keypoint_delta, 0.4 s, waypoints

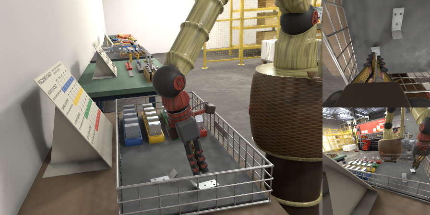R 81 417 690, 26 96 12, -24 -6 97, 3. Base. Camera 500, -2 31 95, 100 6 0

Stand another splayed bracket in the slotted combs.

R426521483616437479586441563 B500500500
